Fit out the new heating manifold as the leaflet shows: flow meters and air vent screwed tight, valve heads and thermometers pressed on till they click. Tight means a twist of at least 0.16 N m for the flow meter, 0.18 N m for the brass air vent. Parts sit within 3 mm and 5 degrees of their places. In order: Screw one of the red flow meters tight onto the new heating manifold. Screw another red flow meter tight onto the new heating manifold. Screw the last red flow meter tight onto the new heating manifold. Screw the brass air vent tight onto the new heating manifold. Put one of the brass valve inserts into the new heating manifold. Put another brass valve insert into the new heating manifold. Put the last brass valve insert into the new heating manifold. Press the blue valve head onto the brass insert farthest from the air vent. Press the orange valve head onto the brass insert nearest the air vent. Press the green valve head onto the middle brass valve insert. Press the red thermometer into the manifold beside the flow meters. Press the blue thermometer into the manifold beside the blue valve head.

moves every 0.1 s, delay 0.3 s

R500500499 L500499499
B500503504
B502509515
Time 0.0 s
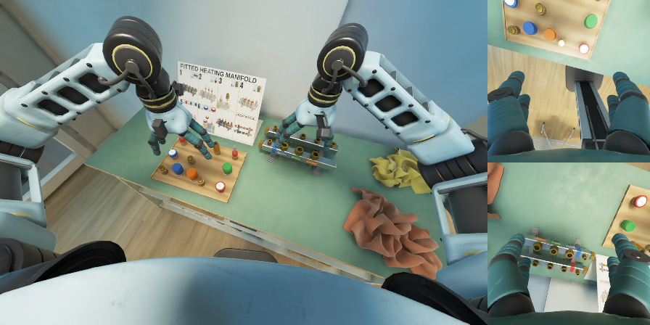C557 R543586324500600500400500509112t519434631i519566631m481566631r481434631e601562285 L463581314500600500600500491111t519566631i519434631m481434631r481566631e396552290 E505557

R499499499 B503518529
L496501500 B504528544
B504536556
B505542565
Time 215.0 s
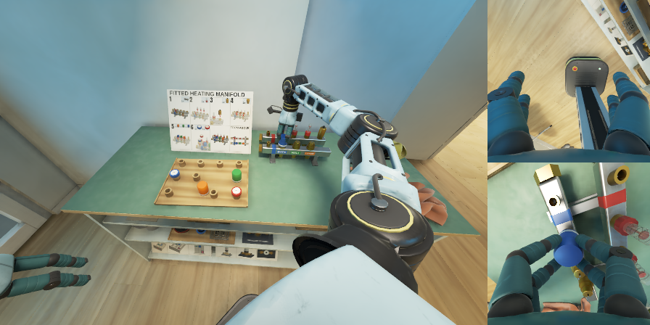C544 R547604402500600500540500592016t519484629i519516630m481517630r481483630e577556331 L415585257500600500575500566111t519566631i519434631m481434631r481566631e387557192 E459544

R501509500
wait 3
R501506500
R501503500
R501500500
R501497499
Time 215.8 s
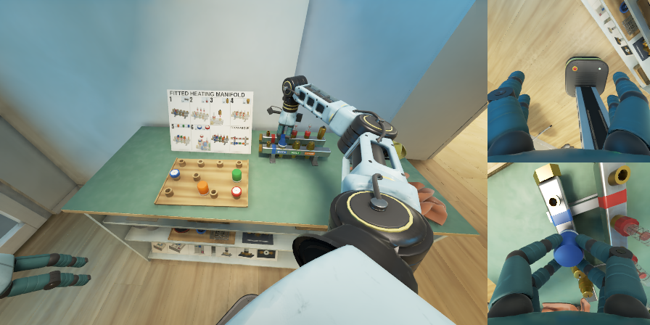C544 R547605402500600500540500592015t520485628i519516630m481517630r481483630e576557332 L415585257500600500575500566111t519566631i519434631m481434631r481566631e387557193 E459544

R501497499
hold
hold
R500497499
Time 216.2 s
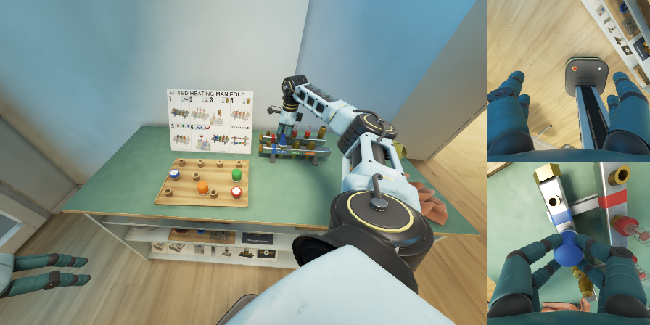C544 R547604402500600500539500592015t520485629i519516630m481517630r481483630e576556331 L415585257500600500575500566111t519566631i519434631m481434631r481566631e387557192 E459544

hold
hold
R500499498
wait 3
Rt499517492i500470483m500470483r500531483
Rt499507497i500486495m500487495r500514495
Rt500499500i500501500m500501500r500499500
Rt500497500i500503500m500503500r500497500
Rt500496500i500504500m500504500r500496500
Rt499492501i500508500m500507500r500493500
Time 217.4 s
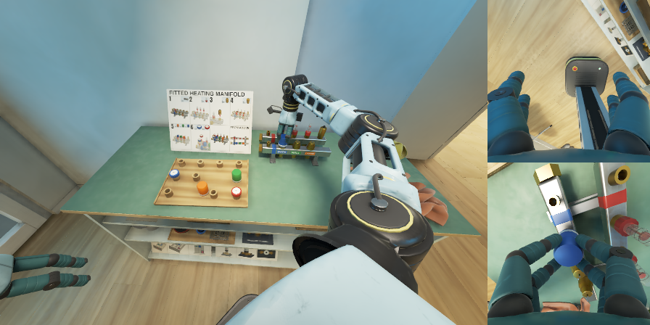C544 R547604401500600500539500592017t520484629i519517630m481517630r481482630e577556331 L416585257500600499575500566111t519566631i519434631m481434631r481566631e387557191 E459544

Rt499490502i500509501m500508501r500492501
Ri500508501
Rt499497501i500504501m500503501r500497501
Ri500501500
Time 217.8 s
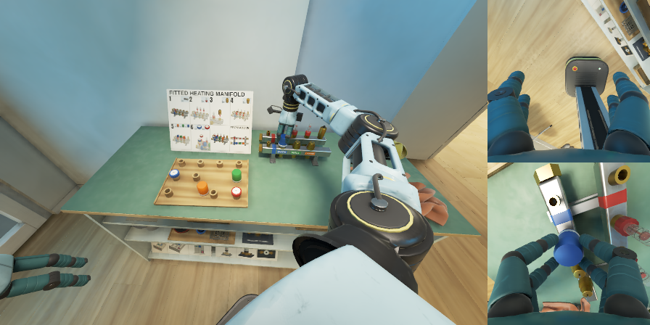C544 R547604401500600500540500592026t520479629i519521630m481522630r481478630e577556331 L416585257500600499575500566111t519566631i519434631m481434631r481566631e387557191 E459544

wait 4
R499498498
hold
hold
R499499498
hold
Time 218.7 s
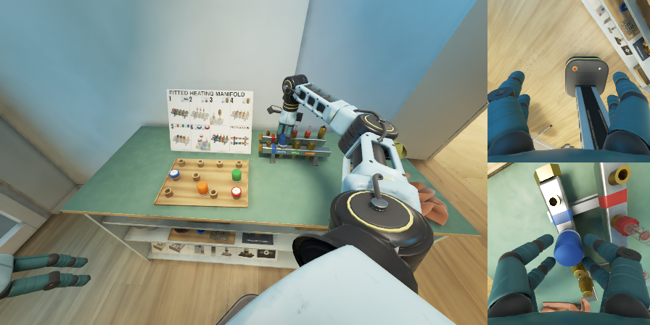C544 R547604401500600499540501592038t519473631i519527631m481527631r481472631e577556331 L415585257500600499575500566111t519566631i519434631m481434631r481566631e386557191 E459544

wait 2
R500489499
R498480497t500497500i500503500m500503500r500497500
R484472489
R468471479
R453477469
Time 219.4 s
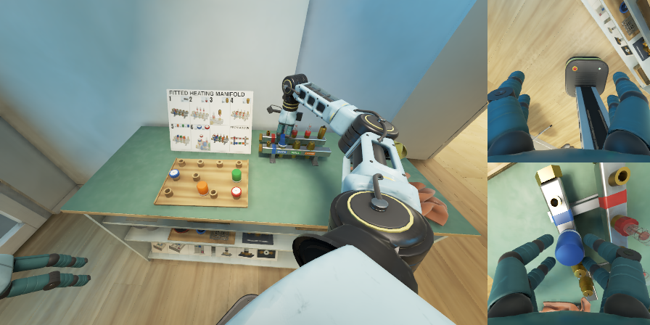C544 R547603401500600500540501592038t519473631i519527631m481527631r481472631e577556331 L415585257500600499575500566111t519566631i519434631m481434631r481566631e386557191 E459544

R444485463
R439493460
R436499459
R436503459
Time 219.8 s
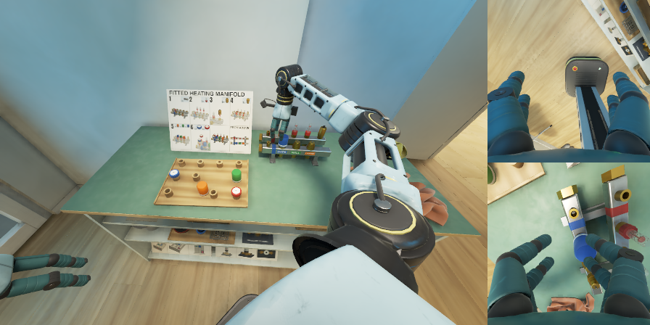C544 R539595396500600500540500592044t519470631i519530631m481530631r481470631e577555331 L415585257500600499575500566111t519566631i519434631m481434631r481566631e386557192 E459544

R436506459499501500500
R436508458
R436510458
R437512458
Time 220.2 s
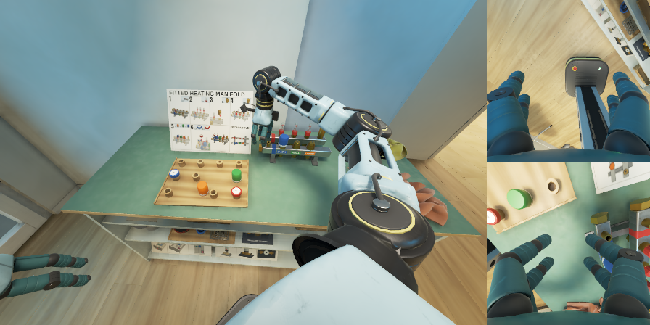C544 R518594383500600500540500592044t519470631i519530631m481530631r481470631e574556332 L415585257500600499575500566111t519566631i519434631m481434631r481566631e387557192 E459544

R437514459500500501500
R438515460e461508509
R438517460
R439520460
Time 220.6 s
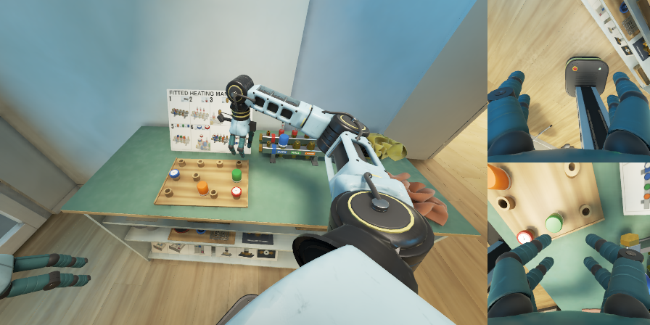C544 R497598370501600500541500591044t519470631i519530631m481530631r481470631e565559336 L416585257500600499575500566111t519566631i519434631m481434631r481566631e387557192 E459544

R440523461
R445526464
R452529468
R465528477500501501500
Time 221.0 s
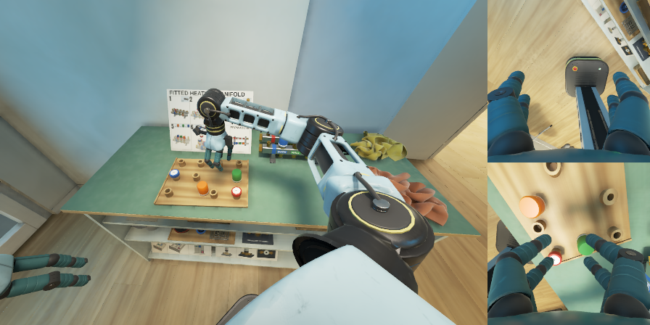C544 R478604358501600500541500591044t519470631i519530631m481530631r481470631e552562338 L416585257500600499575500566111t519566631i519434631m481434631r481566631e387557192 E459544

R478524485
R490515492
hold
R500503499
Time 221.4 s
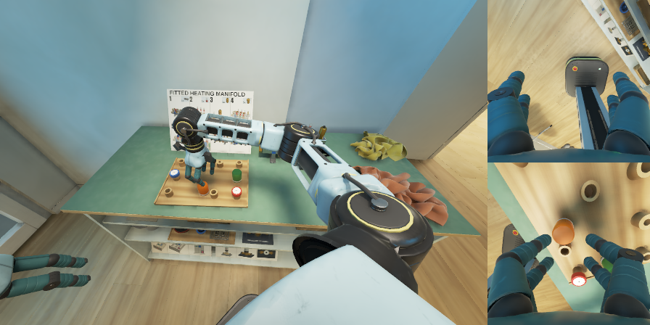C544 R463612349501600500541500591044t519470631i519530631m481530631r481470631e539566338 L416585257500600500575500566111t519566631i519434631m481434631r481566631e387557192 E459544

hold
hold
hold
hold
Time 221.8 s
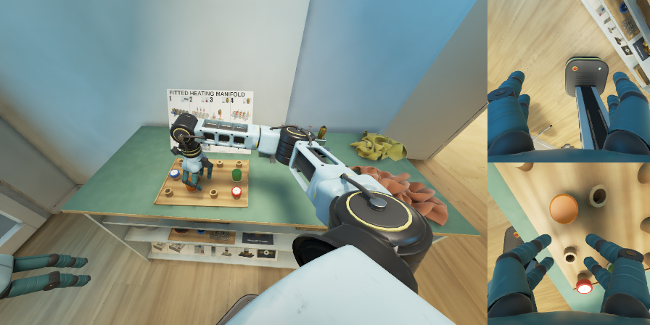C544 R461615347500600500541500591044t519470631i519530631m481530631r481470631e537568337 L416585257500600500575500566111t519566631i519434631m481434631r481566631e387557192 E459544

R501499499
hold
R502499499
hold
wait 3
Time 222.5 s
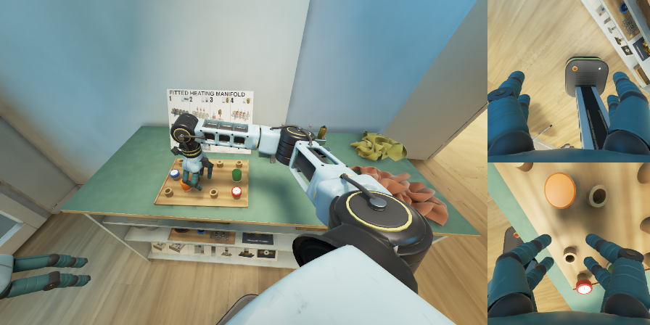C544 R462615348500600500541500591044t519470631i519530631m481530631r481470631e537568337 L416585257500600500575500566111t519566631i519434631m481434631r481566631e387557192 E459544

R495499501
R489499503500502500500
R477498506500504500500
R467498509500507500500
R461498510500508500500
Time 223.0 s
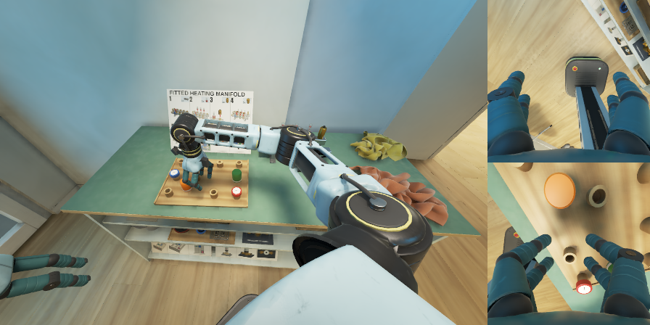C544 R461615348500600500541500591044t519470631i519530631m481530631r481470631e537568337 L416585257500600500575500566111t519566631i519434631m481434631r481566631e387557192 E459544

R461498510501509501500
R469500507501507501500
R479500505501506501500
R489501502
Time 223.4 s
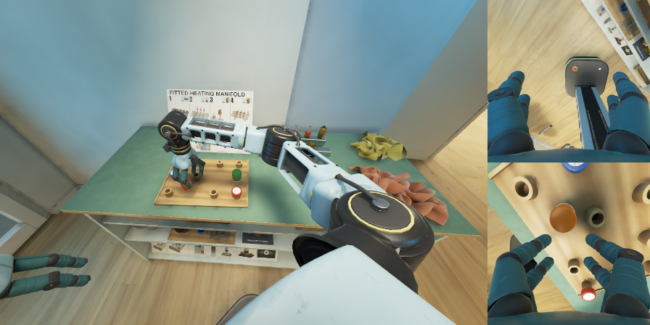C544 R451615351501600499548501588044t519470631i519530631m481530631r481470631e527567336 L416585257500600500575500566111t519566631i519434631m481434631r481566631e387557192 E459544

R495500501
hold
hold
hold
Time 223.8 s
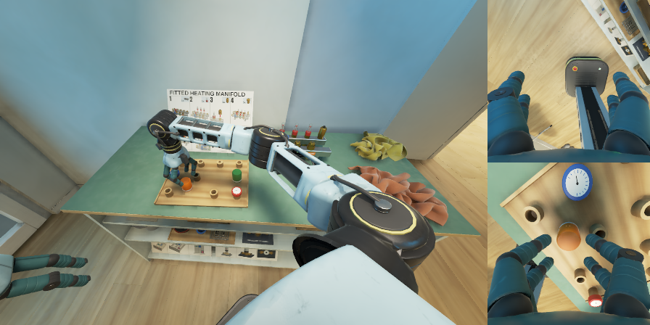C544 R444615352501600499553500585044t519470631i519530631m481530631r481470631e518566333 L416585257500600500575500566111t519566631i519434631m481434631r481566631e387557192 E459544

R501506500
R501513500i500499500m500499500r500501500
R501520499t500504500i500494500m500493499r500507499
R501522499i500496500m500495500r500505500
R501519499t500511500i500489500m500488500r500512500
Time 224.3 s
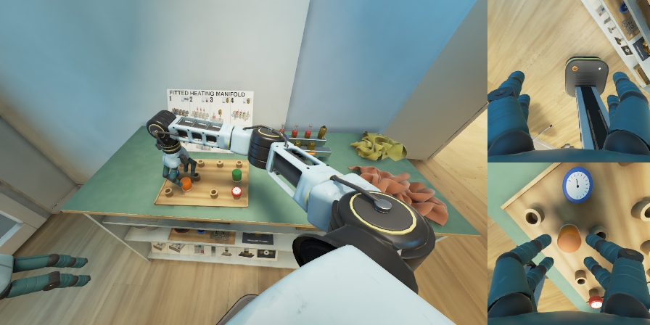C544 R444616353500600500553500585044t519470631i519530631m481530631r481470631e518566333 L416585257500600500575500566111t519566631i519434631m481434631r481566631e387557192 E459544

R501513499t500511500i500489500m500489500r500511500
R501508499t500503500i500495499m500495499r500505499
Rt500511496i500481493m500481493r500519493
Rt500520491i500469484m500469484r500531484
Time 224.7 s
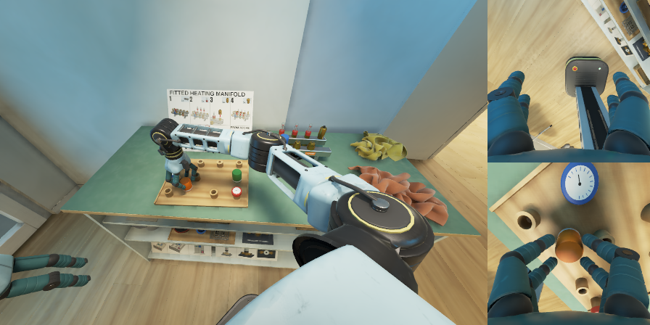C544 R444623353500600499553500585030t519477631i519523631m481522631r481477631e518568332 L416585257500600500575500566111t519566631i519434631m481434631r481566631e387557192 E459544

Rt500525487i500464479m500464478r500536478
Rt500523489
Rm500466480r500535479
Rt499521490
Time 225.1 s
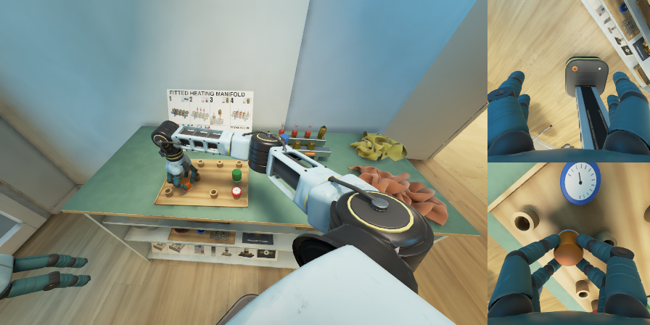C544 R444624353500600500553500585019t519482630i519518630m481517630r481483630e518569332 L416585257500600500575500566111t519566631i519434631m481434631r481566631e387557192 E459544

hold
R501499499
R501493500
R503484500
R513471504
R525461507
R541457513
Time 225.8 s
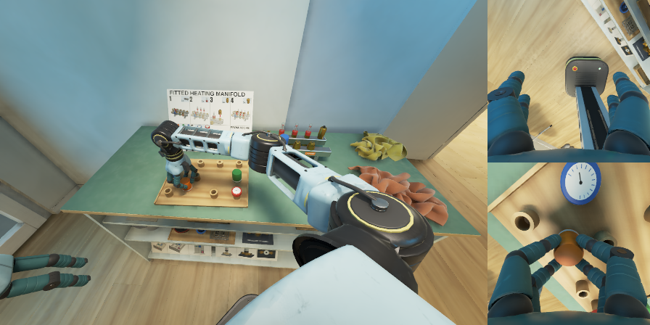C544 R444624352500600500553500585018t519483629i519517629m481516630r481484630e518569332 L416585257500600500575500566111t519566631i519434631m481434631r481566631e387557192 E459544

R552459517
R561465520
R565469521
R568473521500501499500
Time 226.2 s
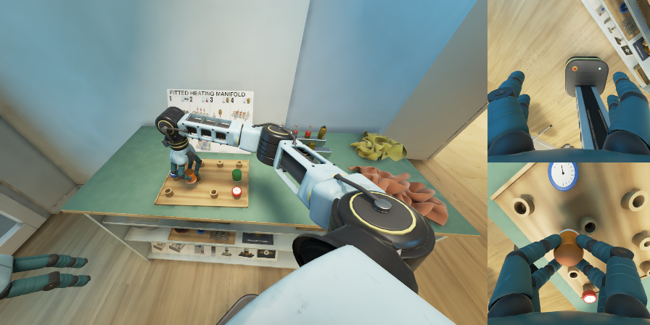C544 R452612355500600500553500585018t519483629i519517629m481516630r481484630e524565335 L416585257500600500575500566111t519566631i519434631m481434631r481566631e387557192 E459544

R569476521
R570479521
R570482522499501499500
R570484522
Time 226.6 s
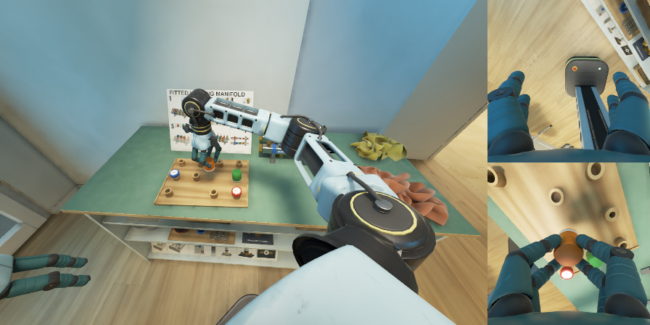C544 R471603362499600500553500584018t519483629i519517629m481516630r481484630e541562339 L416585257500600500575500566111t519566631i519434631m481434631r481566631e387557191 E459544

R571485523
R571486522
R571487522500501499500
R571489522
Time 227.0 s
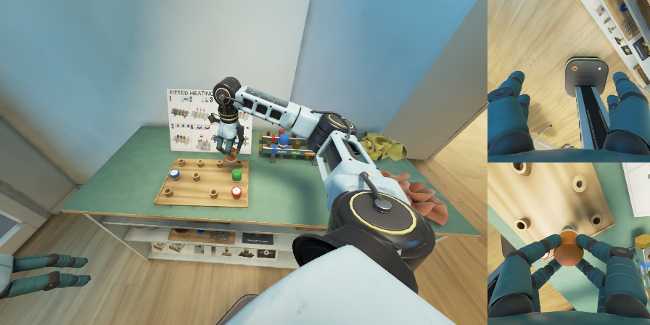C544 R493597369499600500554500584018t519483629i519517629m481516630r481484630e559559337 L416585257500600500575500566111t519566631i519434631m481434631r481566631e387557191 E459544

R571490522
R571491522
R571492522
R571493522500501500500
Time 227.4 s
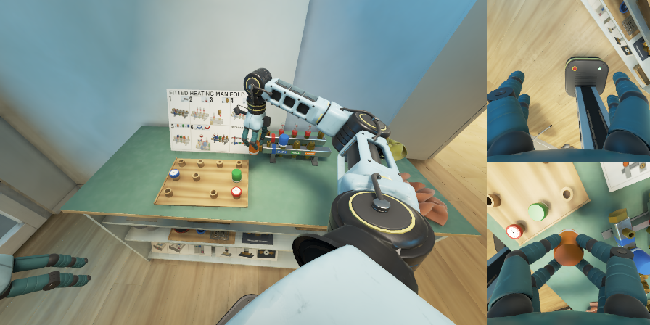C544 R515593377500600500555500584018t519483629i519517629m481516630r481484630e573556333 L416585257500600500575500566111t519566631i519434631m481434631r481566631e387557191 E459544

R571494522
R571496522
R571498522
R571500522501501499500
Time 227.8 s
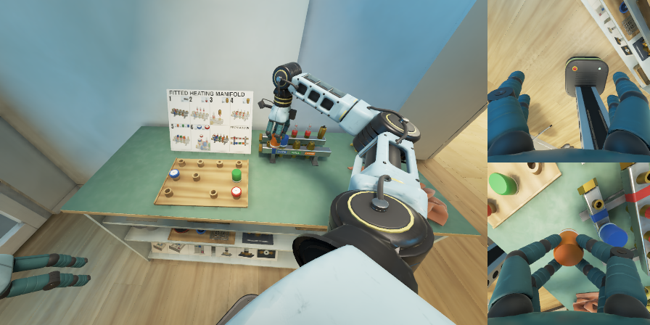C544 R537591384499600499555501583018t519483629i519517629m481516630r481484630e583553327 L415585257500600500575500566111t519566631i519434631m481434631r481566631e386557192 E459544

R569503521
R566507520
R559511518
R545514513
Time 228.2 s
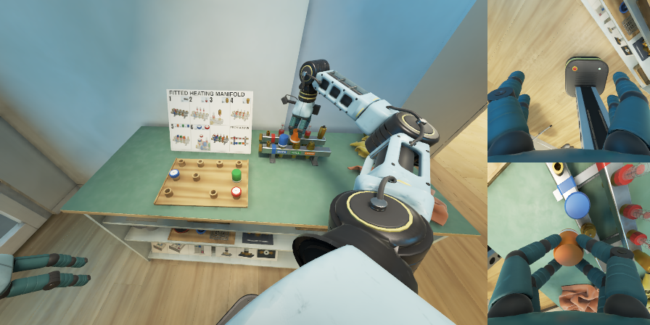C544 R560591392499600499556501583018t519483629i519517629m481516630r481484630e588552323 L415585257500600500575500566111t519566631i519434631m481434631r481566631e386557192 E459544

R529515508
R514511503
hold
hold
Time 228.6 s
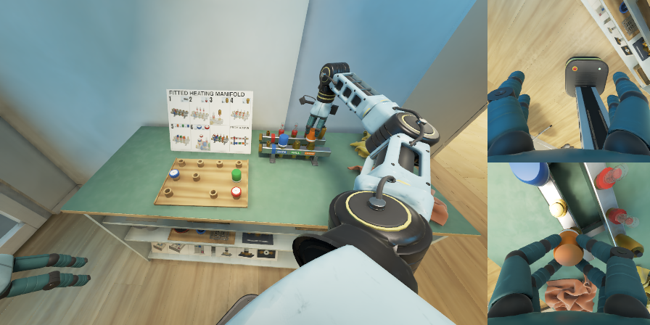C544 R577595398499600499556501583018t519483629i519517629m481516630r481484630e588552323 L415585257500600500575500566111t519566631i519434631m481434631r481566631e386557191 E459544

hold
R500499499
Ri501465479m501466480r501534479
hold
hold
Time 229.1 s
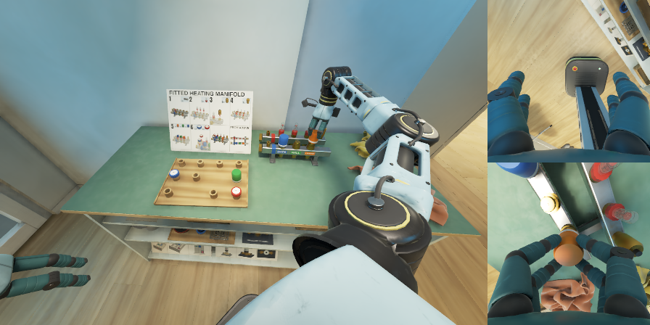C544 R580597398500600500556500583018t519483629i519517629m481516630r481484630e588552323 L415585257500600499575500566111t519566631i519434631m481434631r481566631e386557191 E459544

R500500499
R500502498
R500504498
R500505498t499520491i501466479m501467480r501534479
R500505499i501466479m501467480r501534479
R500506499i501466479m501467480r501534479
R500506499i501466479m501467480r501534479
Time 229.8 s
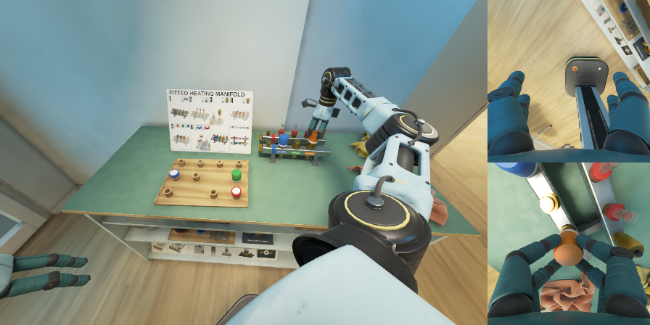C544 R580598398500600500556500583018t519483629i519517629m481516630r481484630e588552323 L415585257500600499575500566111t519566631i519434631m481434631r481566631e386557191 E459544

R500506498i501466479m501467480r501534479
R500506498i501466479m501467480r501534479
R500506498i501466479m501467480r501534479
R499506499i501466479m501467480r501534479
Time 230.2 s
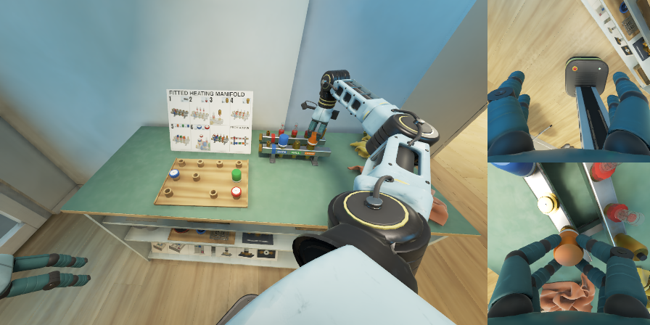C544 R580600399500600500556500583018t519483629i519517629m481516630r481484630e588552323 L415585257500600499575500566111t519566631i519434631m481434631r481566631e386557191 E459544

R499506499i501466479m501467480r501534479
R500506499i501466479m501467480r501534479
R500507499i501466479m501467480r501534479
R500508499i501466479m501467480r501534479
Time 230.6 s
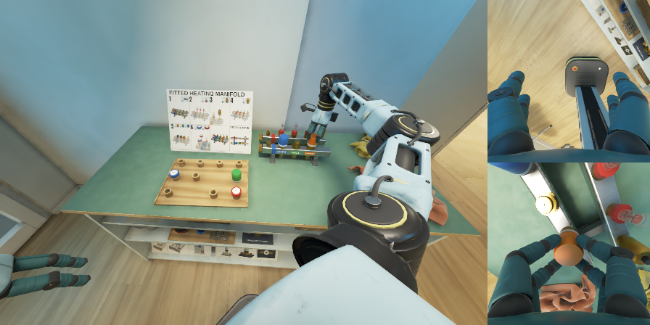C544 R580602398500600500556500583018t519483629i519517629m481516630r481484630e589552322 L415585257500600499575500566111t519566631i519434631m481434631r481566631e386557191 E459544

R500510499i501466480m501467480r501534479
R500511499i501466480m501467480r501534479
R500512499i501466480m501467480r501534479
Ri501466480m501467480r501534479
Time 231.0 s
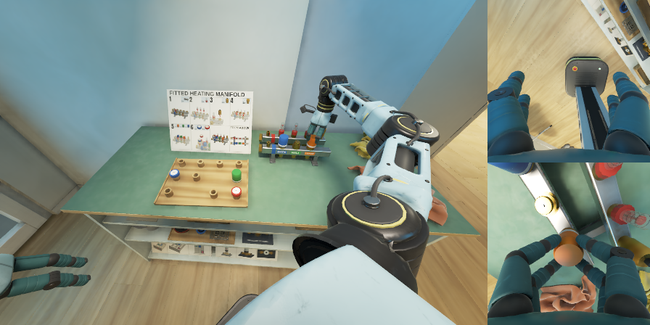C544 R580603399500600500556500583017t519483629i519517629m481516630r481484630e589553323 L415585257500600500575500566111t519566631i519434631m481434631r481566631e387557192 E459544

R500508499499500500500i501466479m501467480r501534479
Rt499521490i500466480m500466479
hold
hold
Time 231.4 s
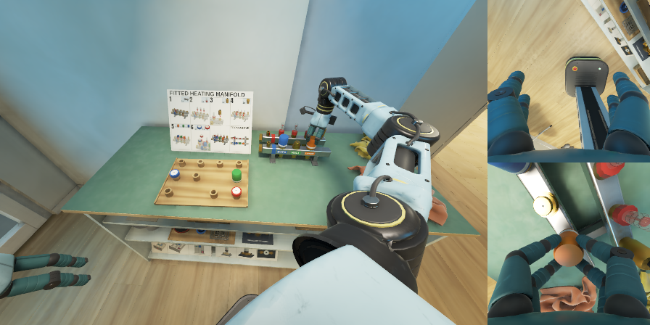C544 R580605399500600501556499583017t519483629i519517629m481516629r481484629e589553323 L415585257500600500575500566111t519566631i519434631m481434631r481566631e387557192 E459544

R500505499
R500502499
R500499499
R500497499
R500496499
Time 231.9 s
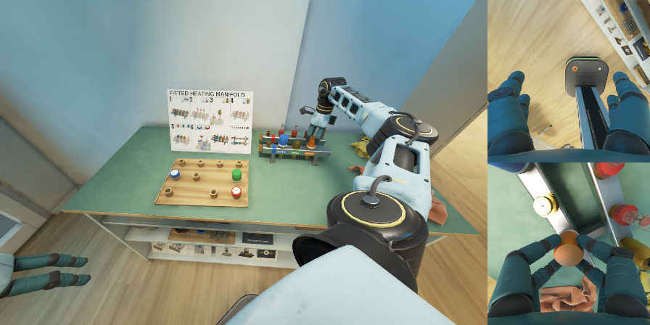C544 R580605399500600500556500583017t519483629i519517629m481516629r481484629e589553323 L415585257500600500575500566111t519566631i519434631m481434631r481566631e387557192 E459544

hold
hold
hold
R500498498
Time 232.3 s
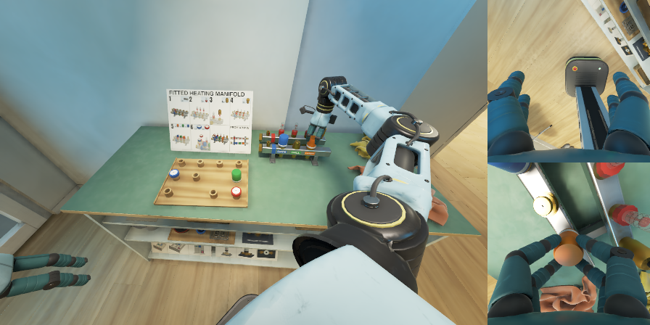C544 R580604398500600500556500583017t519483629i519517629m481516630r481484630e589553322 L415585257500600499575500566111t519566631i519434631m481434631r481566631e386557192 E459544

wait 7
Ri500467482m500468481r500533481
R500499498t500510496i500483493m500483493r500517493
Rt500499500i500501500m500501500r500499500
Rt500498500i500502500m500502500r500498500
Rt500496500i500504500m500504500r500496500
Rt499493501i500506500m500508500r500493500
R500499499t499491502i500508501m500510501r500491501
Ri500508501m500509501
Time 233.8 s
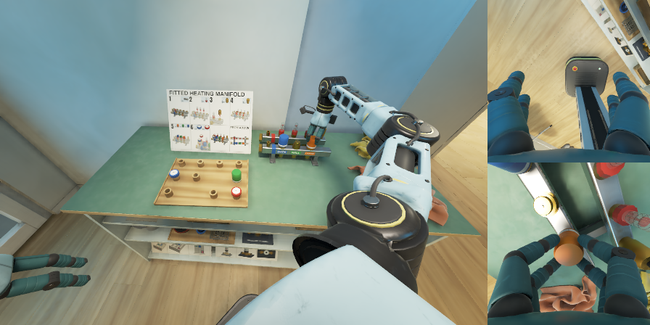C544 R580604398500600500556500583022t519481629i519519630m481518630r481482630e589553322 L415585257500600499575500566111t519566631i519434631m481434631r481566631e386557191 E459544

Rt500497501i500504501m500504501r500496501
hold
hold
hold
